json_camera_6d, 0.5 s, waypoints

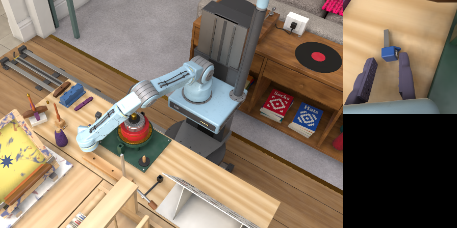R -361 65 1737, 4 -27 96, 100 9 -1, 36. Base. Camera 1423, 4 -63 -77
{"arm": {"position": [-0.361, 0.065, 1.737], "rotation": [0.083, -0.959, -0.272, 0.996, 0.090, -0.013], "gripper": 0.036}, "base": [0.000, 0.000, 0.000]}

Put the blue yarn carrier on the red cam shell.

{"arm": {"position": [-0.367, 0.063, 1.747], "rotation": [0.087, -0.959, -0.269, 0.995, 0.095, -0.017], "gripper": 0.000}, "base": [0.000, -0.001, 0.000]}
